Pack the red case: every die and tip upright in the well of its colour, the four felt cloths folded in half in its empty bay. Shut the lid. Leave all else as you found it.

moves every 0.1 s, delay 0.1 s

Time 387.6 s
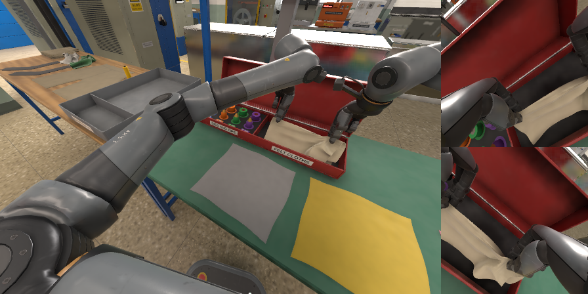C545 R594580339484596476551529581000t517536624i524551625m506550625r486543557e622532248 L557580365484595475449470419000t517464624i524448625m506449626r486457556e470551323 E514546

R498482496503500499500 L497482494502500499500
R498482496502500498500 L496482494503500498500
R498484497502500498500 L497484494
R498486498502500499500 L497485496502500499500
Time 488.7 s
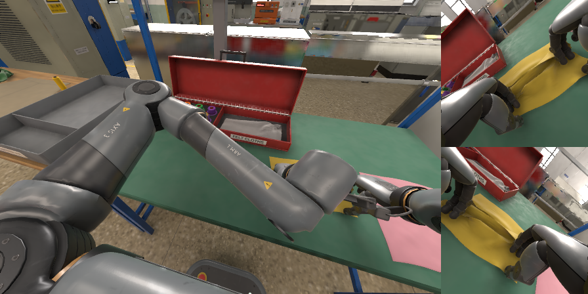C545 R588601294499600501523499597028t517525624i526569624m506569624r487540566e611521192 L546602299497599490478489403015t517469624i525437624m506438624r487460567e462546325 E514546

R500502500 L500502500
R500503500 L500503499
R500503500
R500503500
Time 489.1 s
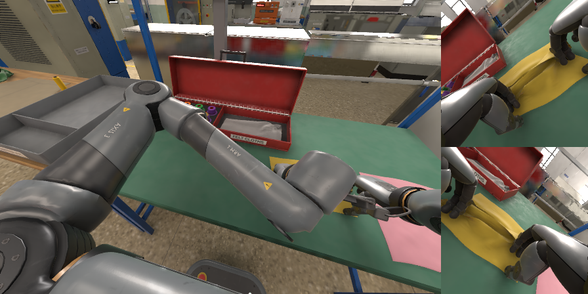C545 R588602294499600501523499597028t517525624i526569624m506569624r487540566e612521192 L546603299497599490478490403015t517469624i525438624m506438624r487460567e462546325 E514546

Li500500501
Rm500499500
R500502500 Lm500499501
hold
Rt501500500
Li500499500
hold
Lm500500499 B496500500
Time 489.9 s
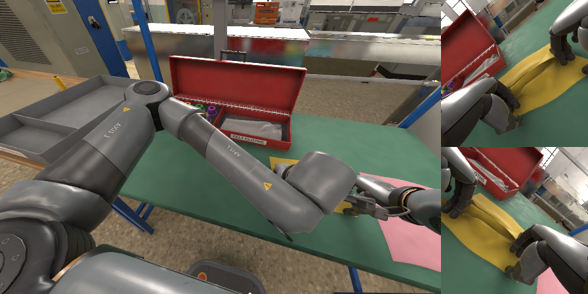C545 R588602294499600501523499597028t516525623i526569624m506569624r487540566e612521192 L546602299497600490478490403015t517470624i525438625m506438625r487460567e462546325 E514546

Rt501501500m500500501 B485500500
B469500500
Ri500501500m500498500 B457500500
Rt500504499i500499500m500492498 Li499510499m500500501 B452500500
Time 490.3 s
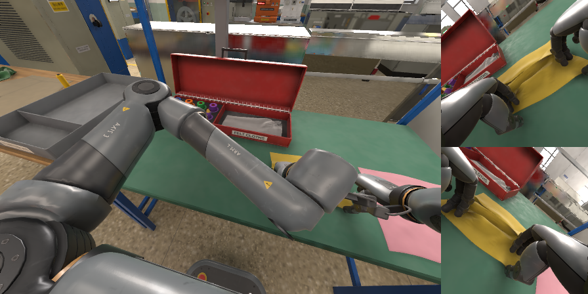C546 R588601294500600502523498597030t517526623i526569624m506576626r487540566e612521191 L546602299498600491478491403020t517470624i526428626m506438624r487460567e462545324 E514546

Rt500509498i500497499m500489497r500500497 Li499512498 B457500500
Rt499500500i500501500m500498499r500500501 Li499512498 B469500500
Rt500503500i500499500m500499500r500500499 Li499511497
Rt500505499i500497500m500498499r500501498
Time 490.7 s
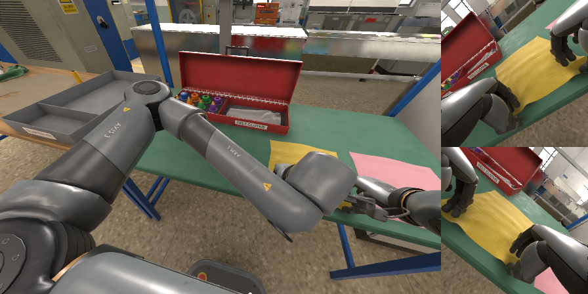C545 R588602294500600501523499597022t517530623i525568624m506569624r487540566e612521193 L546603299497600491478491403014t517470624i525440624m506438625r487460567e462546326 E514546

Rt501506499r500500497
Rt500503499i500498500m500499500r500500497
Rt500500501r500500497 Li500499500m500496501
Rt500498501i500501501m500501501 Li500498500m500496501
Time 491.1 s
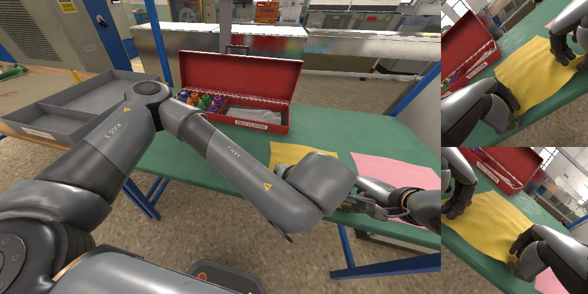C545 R588602294499600501523499597015t517534622i525565624m506566623r487541561e612521193 L546603299497599490478490403012t517470624i525442623m506439624r487460567e462546325 E514546

Rt500497501r500501498 Li500498500m500496501
Rm500500501r500501500 Li500497501m500496502
Rr500500501 Li500496501m500495502
Rr500500502 Li500496502
R500500501r500499503 L500500501i500495502m500495502
R500499501 L500499501
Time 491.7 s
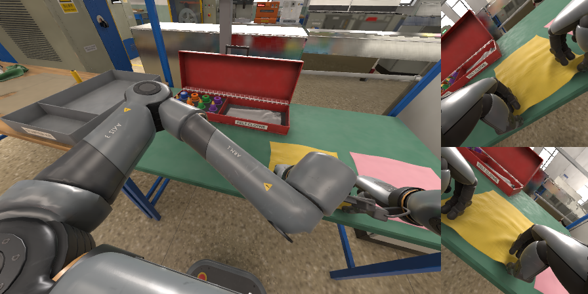C545 R588602294499600501523499597017t517531623i525564624m506566624r487541562e612521192 L546603299497599490477490403013t517469624i525441624m506438624r487460567e462546325 E514546

R500497501e498496499 L500497501i500495501m500496502
R500494500r500500501e495494498 L500494501i500495501
R500491499t500494500i500503500m500502500r500500503 L500491500i500498500m500499500
R500492500i500504500 L500492500i500501500m500502499
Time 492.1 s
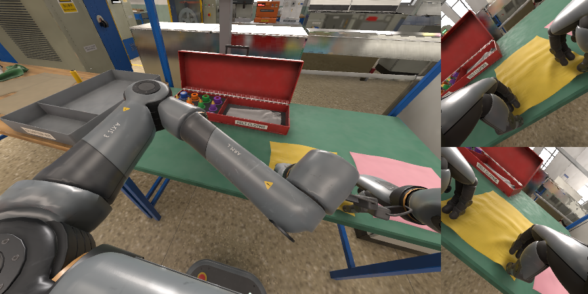C545 R588600293499600501523499597018t517531623i525565625m506566624r487540564e610519191 L546601298497599490478489403018t517469624i525435625m506434626r487460567e462545325 E514546

R500496500m500502500 Lm500503499
R500499500
hold
Rt500498501i500501500m500501500
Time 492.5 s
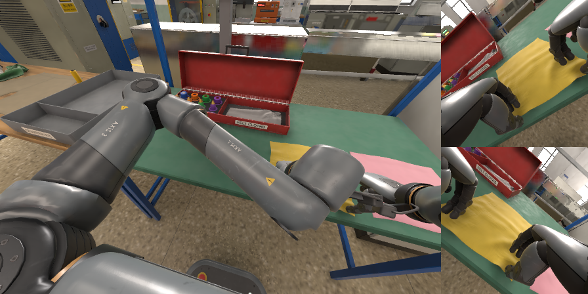C545 R588598293499600501523499597027t517526623i525569625m506568624r487540567e610519191 L546599299497599490478489403016t517469624i525437625m506437625r487460567e462544325 E514546

R501499501t500493501i501506500m500507500 L500499501t500505500i501495500m500495500
R502498503500501500500t500488500i501512500m500512500 L501498504501501500500t500511500i501489500m500489500
R502497507t500484500i501516500m500516500 L502497508503501499500t500516500i501484500m500484500
R503496510500502500500 L502495512504502499500t500518500i502483500m500482500
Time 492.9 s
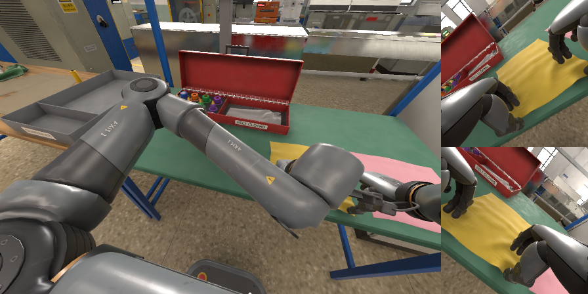C545 R588598295499600501524499597049t517515624i527580625m506580624r487540567e611520192 L547599300497600492477491403035t517479624i526427625m506427625r487460567e462544325 E514546

R505495513500502500500 L503494517504502499500t500514500i501487500
R506495516500502500500 L504495521503502499500
R506497518500502500500 L505497523503502499500
R507498519 L505498525
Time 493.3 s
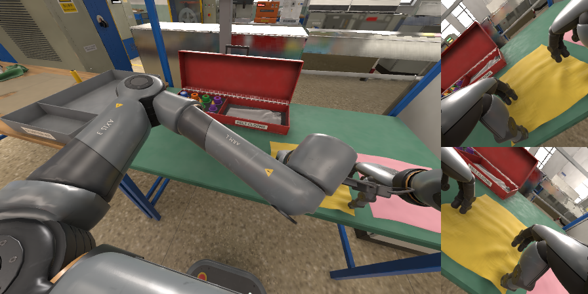C545 R591596302499600501527500596062t517508624i527586625m506586624r487540567e615522198 L549596310498600497473497404062t517493624i527414625m506415625r487460567e459543325 E514546

R507499518 L504500525502501499500
R507500518501501500500 L504500524e495497500
R507502518 L504501523
R507504518500501500500 L505502524502501499500
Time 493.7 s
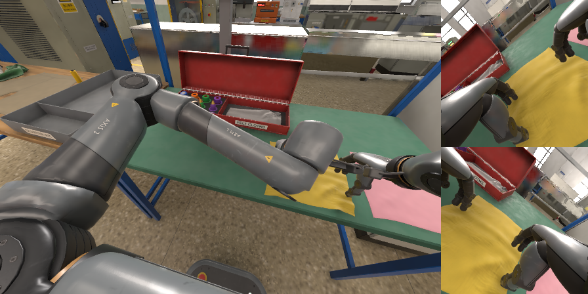C545 R594596310499600501528499596062t517508624i527586625m506586624r487540567e620526205 L551597321499600499473499404062t517493624i527414625m506415625r487460567e457542325 E514546

R505507515 L504506522
R503510512 L503510517
R502510507 L502511510
R501508503 L501509505
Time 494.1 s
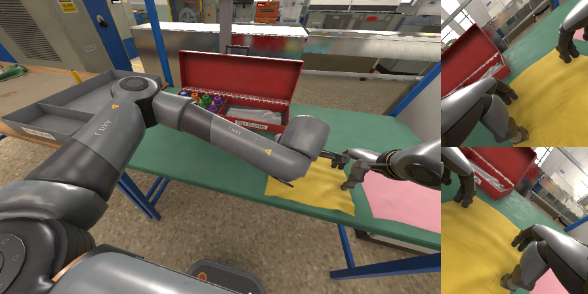C545 R596600314499600501529500596062t517508624i527586625m506586624r487540567e623530211 L552600327499600500472500404062t517493624i527414625m506415625r487460567e456545326 E514546

R501505501 L501506502
L500504501
R500501501
hold
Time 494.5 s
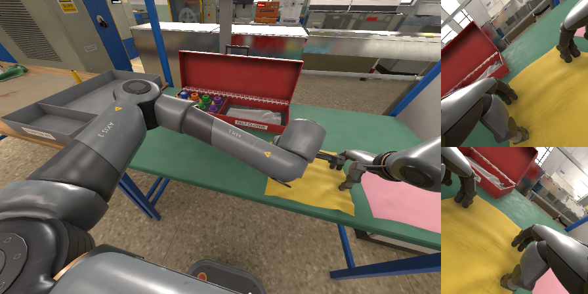C545 R596601315499600501529499596062t517508624i527586625m506586624r487540567e623530212 L552602327499600500472500404062t517493624i527414625m506415625r487460567e456546326 E514546

L500500500
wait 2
R500501499 L500501500
R500502500 L500502500
R500503500 L500503500
R500504500 L500504500
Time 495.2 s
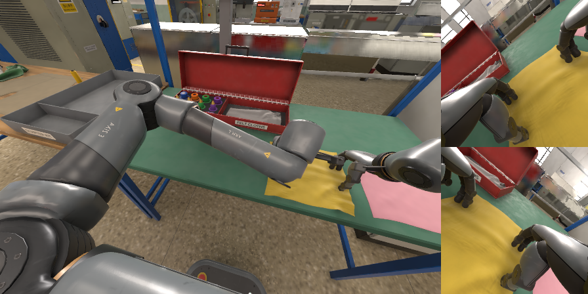C545 R596602315499600501529499596062t517508624i527586625m506586624r487540567e623531212 L553603328500600500472500404062t517493624i527414625m506415625r487460567e456546326 E514546

R499505500 L500505500t500497500m500502500r500500499
Lt500493500i500502500m500504500r500500497
R500504500m500501501 Lt500491500i500503500m500505500
Lr500500497
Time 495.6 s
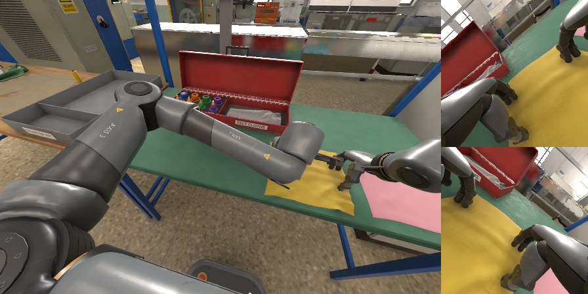C545 R596602315499600501529499596062t517507624i527586625m506586624r487540567e624531213 L553603328500600501472501404059t517491624i527415625m506415624r487460565e456546326 E514546

Lr500500497
Lt500496500r500500497
Lt500497500r500500497
Lt500499500m500504500r500499498
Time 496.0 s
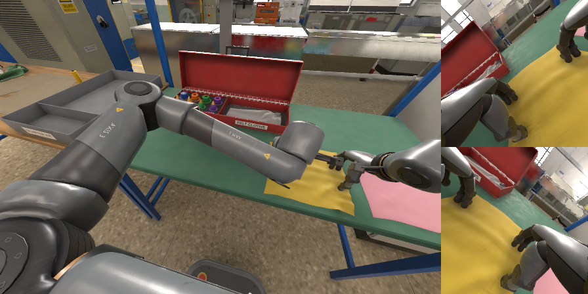C545 R596602315499600501529499596062t517507624i527586625m506585624r487540567e624531213 L553603328500600501472501404057t517489624i527416625m506415625r487460562e456546326 E514546

Rm500502501 Li500500499m500503500r500499500
Lt500500499r500500502
Rt500501500 Lt500501500m500501500
Lt501499500i499511501m500511501
Li499507502m500508503
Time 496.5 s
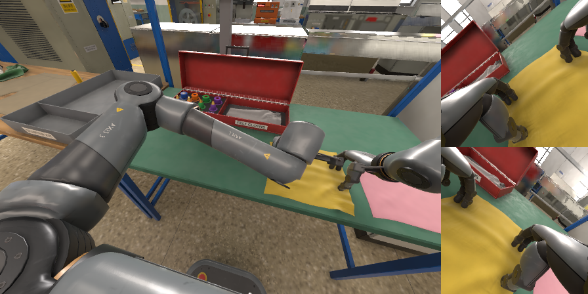C545 R596602315499600502529499596062t517507624i527586625m506585624r487540567e624531213 L553603328500600501472501404057t516490624i527417624m506416624r487459562e456546326 E514546

Li499507502
Li499507501m500509502
Rm500503501 Li499508501m500510501
Li499509500m500511500
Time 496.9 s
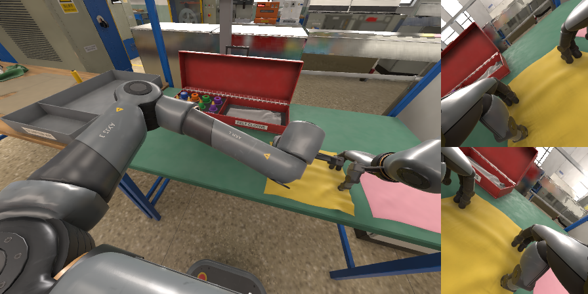C545 R596602315500600502529499596062t517507624i527586625m506586625r487540567e624531213 L553603328500600502472502404050t517489624i526427627m506418628r487459562e456546326 E514546

Li499510499m500512500
Li499512498m500513499
Li499511498
Lm500514499
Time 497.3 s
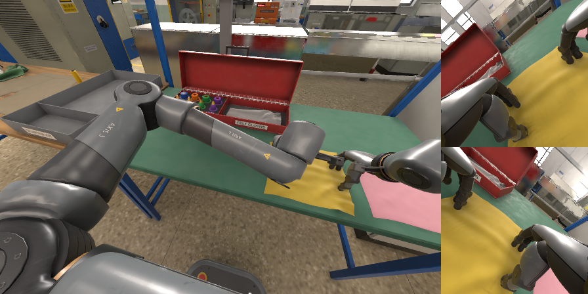C545 R596602315500600502529499596062t517507624i527586625m506586625r487540567e624531213 L553602329500600503472503404042t517489624i525440626m506420629r487459562e456546326 E514546

L499508497
Lm500514498
Rt500501500i500499500m500499500 Lm500515498
Ri499488500m500489500
Ri499493502m500492503
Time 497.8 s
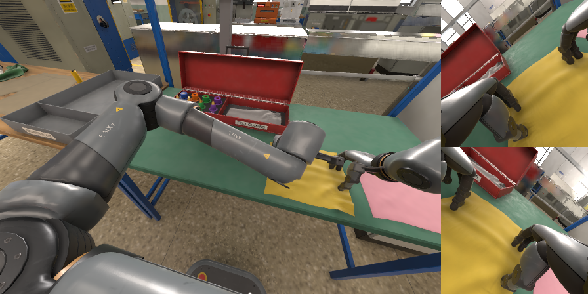C545 R596602315500600502529499596060t517507623i527583625m506585624r487540567e623531212 L553602329501600503472503404039t517488624i524445625m506421629r487459562e456546326 E514546

Ri499493502
R499505498i499493501m500492502
Ri499492501m500490501
Ri499491500m500489501 Lm500515497
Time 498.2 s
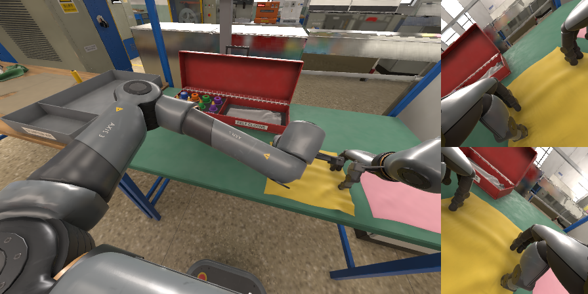C545 R596601316500600503529497596053t517508624i526573627m506582627r487540567e623531212 L553602329501600503472503404039t517488624i524445625m506421629r487459562e456546326 E514546

R499507498498500501500i499490500m500489500
Ri499489498m500488499
Ri499488498m500487499
hold
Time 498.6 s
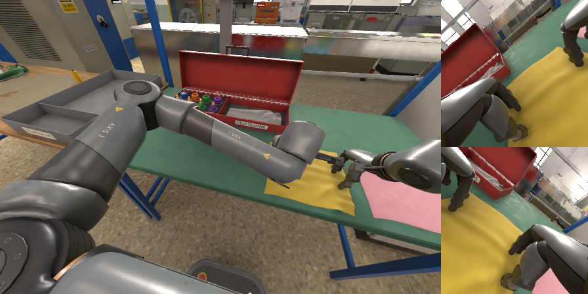C545 R596601316501600503529496596045t517508624i525560625m506580628r487540567e623531212 L553602329501600503472503404038t517488624i524445625m506423629r487459562e456546326 E514546

hold
Rm500487499
Ri500499500
R498508496498500501500m500486498 L499508496498500501500
R498508496500500501500 L499509496500500500500
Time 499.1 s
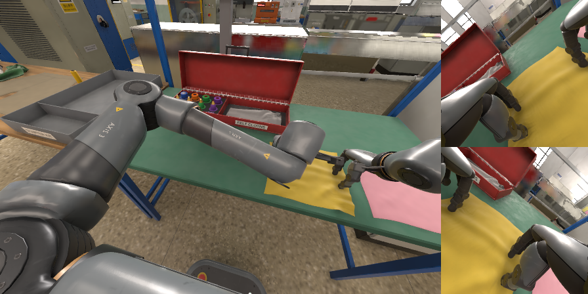C545 R596601316501600505528495596042t517508624i524555625m506579629r487540567e623530212 L553602329501600504472504404037t517488624i524445625m506424629r487459562e456546326 E514546

R499509497501500501500m500486498 L499509497501500500500
R499508499500500501500m500486498 L499509498500500500500m500513498
R500508501 L500508500499500501500m500513498
R501508503m500486498 L501508503m500513498
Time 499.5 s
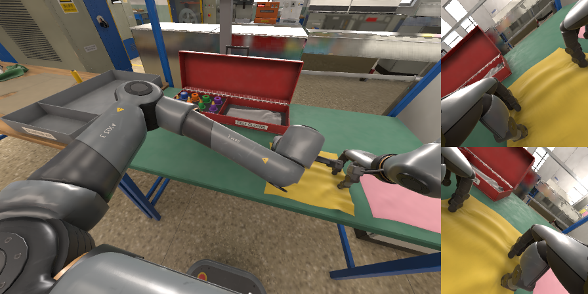C545 R597601317502600507528493596041t516507623i524555625m506574628r487540567e624531212 L553603329501600506472506404033t517488624i524445625m506432627r487459562e457546326 E514546

R502508504m500487497 L502508506498500501500m500513497
R502508505497501501500m500487497 L502508506t500499500
R502507505m500487497 L501507505498500501500
R502507505497500501500m500488498 L501506505498500501500t500494499
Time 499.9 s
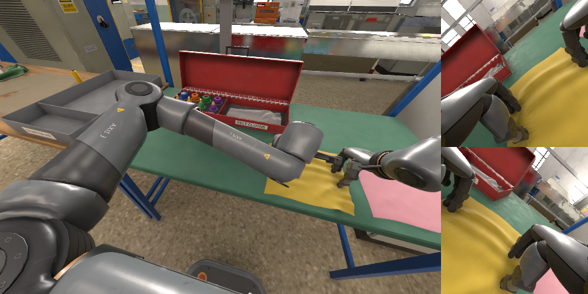C545 R597602320501600505529495596039t516505623i524555625m506564627r487540567e624532215 L554603331500600504472504404033t517493624i524446624m506442625r487459562e457547326 E514546

R502506505497500502500m500490498 L501506506498500501500t500494500
R502506505 L502505506498500501500t500495500
R502506504497500501500 L502504506498500500500t500495500
R502505504 L501504506498500500500
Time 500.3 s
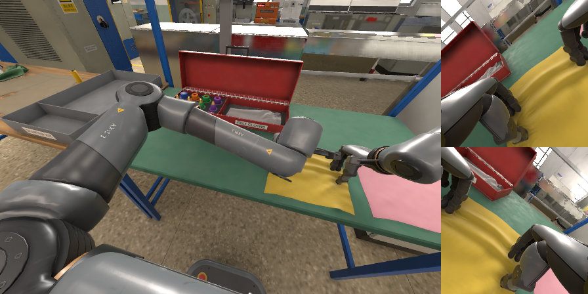C545 R598602322500600503528497596034t517506623i524555625m506558625r487540567e625534217 L554603333500600501472501404029t516492623i524448624m506446624r487459562e457547326 E514546

L501504505t501496500
hold
R501504501
hold
hold
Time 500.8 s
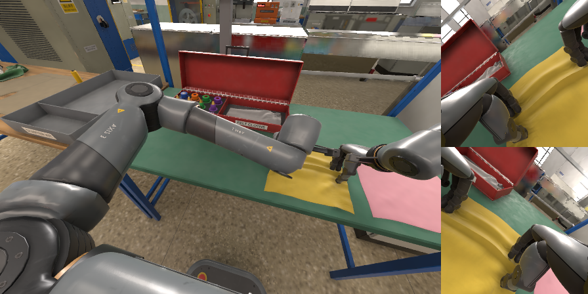C545 R598602322500600502528498596032t517506623i524554624m506555624r487540567e626534218 L555604334500600500472500404026t517491623i524449623m506447623r487459562e457547326 E514546

R501504501496500501500 L500503503498500501500
R501504501493500502500 L500503503495500502500
R501503501493501502500 L501503503493500502500t500499500
R501503500493500502500 L500502502493500502500
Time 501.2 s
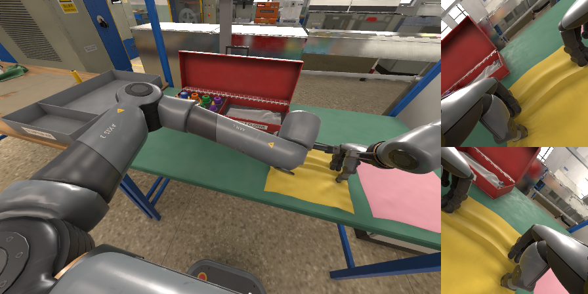C545 R598602322498600495529505596030t517508624i524554624m506555624r487540567e626536221 L554604334498600494472494404024t517489623i524449623m506448623r487459562e457547326 E514546

L500502501
R500504500498500501500
R500504499
hold
hold
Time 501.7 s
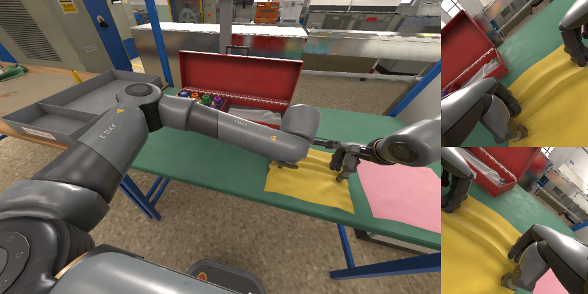C545 R598602322497600492528509596030t517508623i524554624m506556624r487540567e626536222 L554603334497600491472490405025t517489623i524449623m506447624r487459562e457547326 E514546

hold
R500500501500500500500 L500500501
hold
R500501500
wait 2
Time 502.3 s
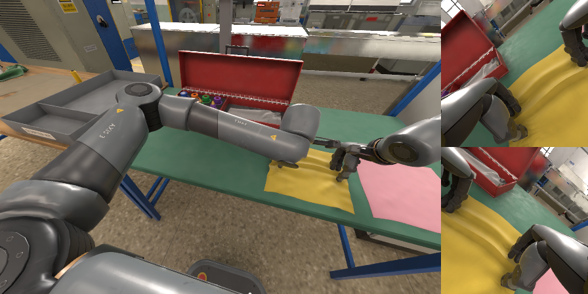C545 R598602322497600492528508596031t517508623i524555625m506555625r487540567e626536221 L554603334497599490472490405026t517489623i524447624m506446624r487459562e457547326 E514546

Lt500497500
Lt498512500
Lt498512501
hold
Lt499507500
hold
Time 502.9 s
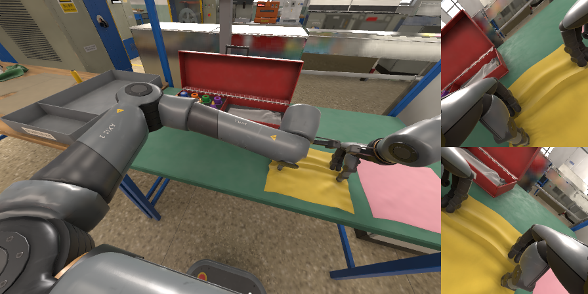C545 R598602322497600492528508596031t517508623i524555625m506555625r487540567e626536221 L554603334497599490472490405037t515500624i524447624m506446624r487459562e457547326 E514546

hold
L500501500
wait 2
Rt499493500
Rt499491501
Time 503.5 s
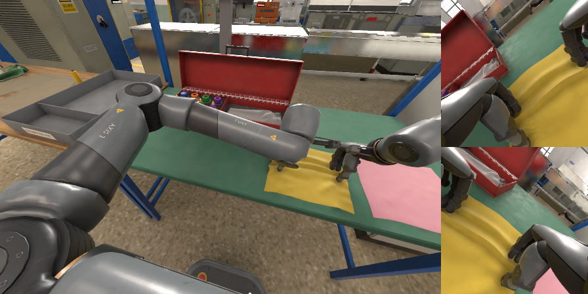C545 R598602322497600492528508596032t517507624i524555625m506555625r487540567e626536221 L554603334497599491472490405041t515504624i524447624m506446624r487459562e457547326 E514546

Rt499491501
Rt499492500
hold
hold
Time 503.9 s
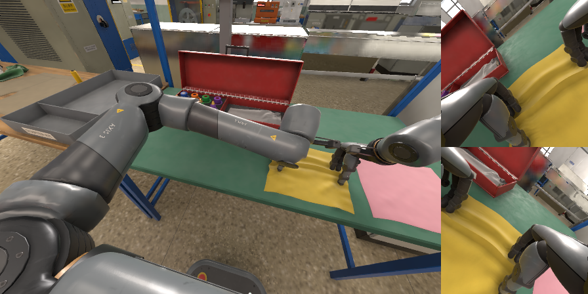C545 R598602322497600492528508596043t515496624i524555625m506555625r487540567e626536221 L554603334497599491472490405041t515504624i524447624m506446624r487459562e457547326 E514546

hold
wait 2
R501501499503500499500 L501501499503500499500
R500501498506500498500 L501501499507500498500
R500501498508500498500 L500501499508500498500
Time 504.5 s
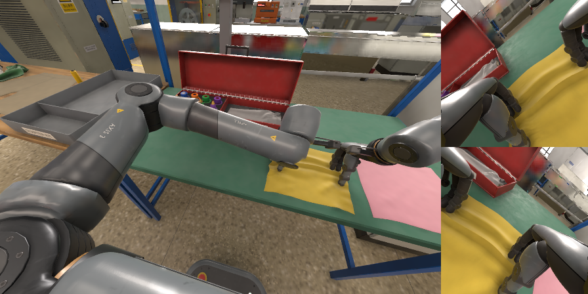C545 R598602322498600495528505596044t515495624i524555625m506555625r487540567e626535219 L554603334498600493472493404040t515504624i524447624m506446624r487459562e457547326 E514546

R500502499508500498500 L500501499508500498500
R500502499506500498500 L500501499506500498500
R500502500504500499500 L500501500504500499500
R500502500
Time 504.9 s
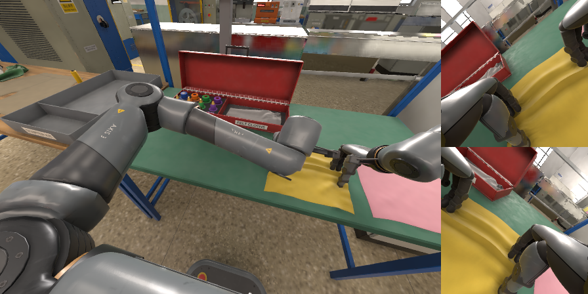C545 R598602322501600505528495596044t515494624i524555625m506555625r487540567e625534217 L555603334501600504472504404042t515504624i524446624m506445624r487459562e457547326 E514546

L501502500501500500500
hold
hold
Lt502493500
Lt504481500
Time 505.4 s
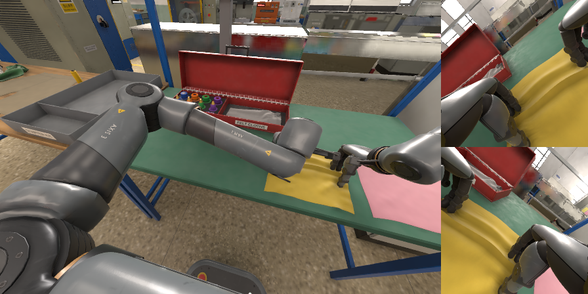C545 R598602322501600505528495596044t515494624i524555625m506555625r487540567e625533216 L555603334501600504472504404042t514504624i524445625m506445624r487459562e457547326 E514546

Lt504478500
Lt504479500
Lt503484500
hold
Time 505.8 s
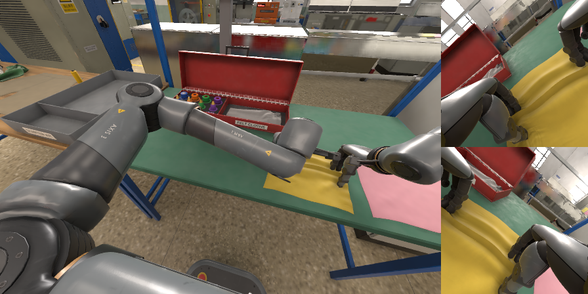C545 R598602322501600506528494596044t515495624i524555625m506555625r487540567e625534217 L555603333501600504471504404028t516490624i524445625m506445624r487459562e457547326 E514546

Lt503485499
Lt504478498
Lt505472496
Lt502489499
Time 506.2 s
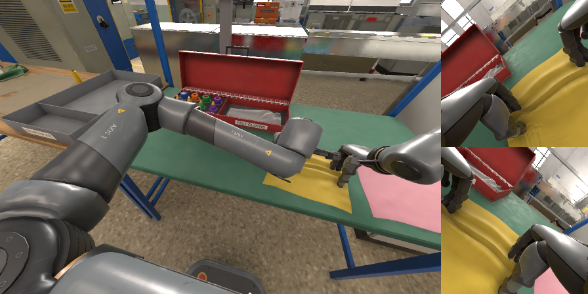C545 R598602322501600506528495596044t515495624i524555625m506555625r487540567e625534217 L555603333501600504471504404012t519474623i524445625m506445624r487459562e457547326 E514546

Lt500503500
Lt498511501
Lt498510501
Rt502513500
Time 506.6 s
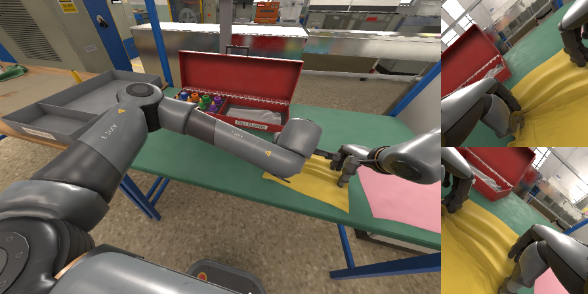C545 R598602322500600505528495596044t515494624i524555625m506555625r487540567e625533216 L555603334501600505472505404012t519474623i524446624m506445624r487459562e457547326 E514546

Rt503519501
Rt503520501
Rt504522500
Rt503519500
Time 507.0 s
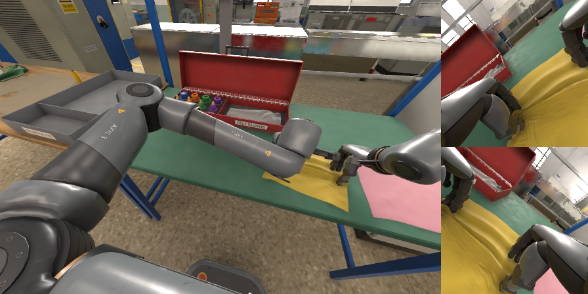C545 R598602321500600505528495596033t516505624i524555625m506555625r487540567e625533217 L555603334501600505472505404014t519476623i524445625m506445624r487459562e457547326 E514546

hold
hold
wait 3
Lt498516501
Lt497519502
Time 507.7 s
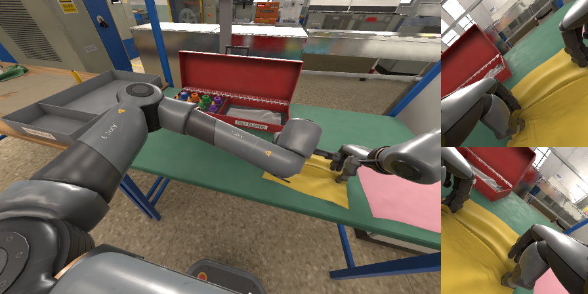C545 R598602321500600505528495596029t517509624i524555625m506555625r487540567e625533217 L555603334501600505472505404014t519476623i524445625m506445624r487459562e457547326 E514546

hold
Lt498517501
Lt498517500
Lt498518499
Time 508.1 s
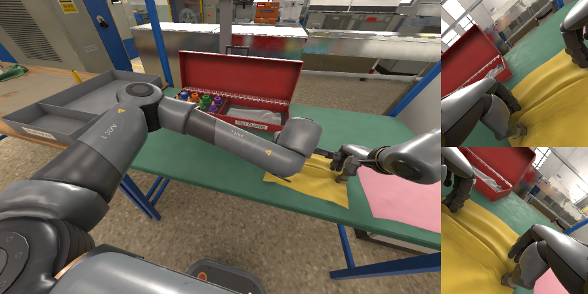C545 R598602321500600505528495596029t517510624i524555625m506555625r487540567e625533216 L555603334501600505472505404027t517489625i524445625m506445624r487459562e457547326 E514546

Lt498517498
Lt498516497
Lt499511497
Lt499508498
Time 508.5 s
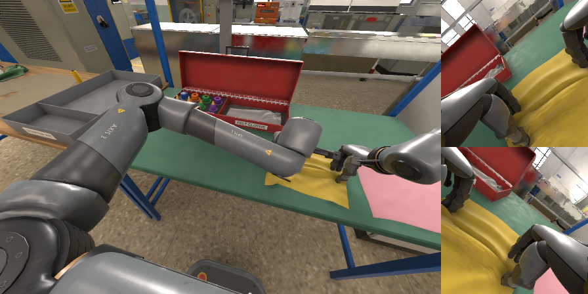C545 R598602321500600505528495596029t517510624i524555625m506555625r487540567e625533216 L555603334501600504472505404042t515504624i524445625m506445624r487459562e457547326 E514546

hold
hold
Rt500495499
Rt499489501
